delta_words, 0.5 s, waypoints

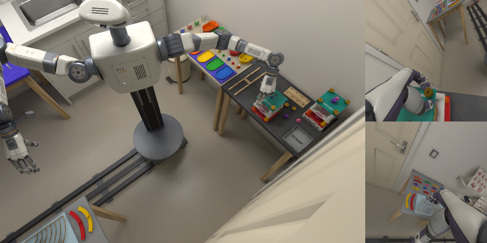R -672 872 312, 0 100 0, 30 0 -95, 96, tips 15 -12 123, 21 106 124, 4 106 125, -13 107 122, -28 104 102. L 390 1111 746, -1 100 1, 30 -1 95, 31, tips 14 -24 124, 23 -70 126, 6 -69 125, -10 -42 57, -22 -41 52. Base. Camera 1276, -5 88 47, 100 6 0

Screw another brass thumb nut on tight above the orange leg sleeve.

R right 0 L left 1 up 1 away 2 ccw 58 tipright 1 open 1t501501500i501500500m500499500r500503507l501502506 B500500500
